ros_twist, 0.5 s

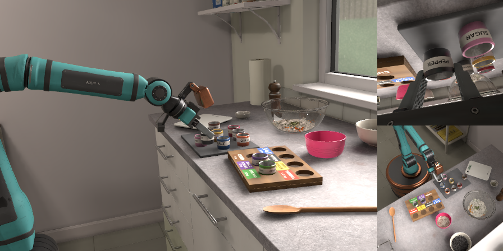R 630 -172 71, 68 -20 -71, 29 96 0, 43. Camera -75 -1156 410, 52 81 -25, 83 -56 -7

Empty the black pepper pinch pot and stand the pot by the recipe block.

twist: {linear: {x: 0.142, y: 0.000, z: 0.126}, angular: {x: 0.00, y: 0.00, z: 0.19}}
gripper: {position: 0.035}
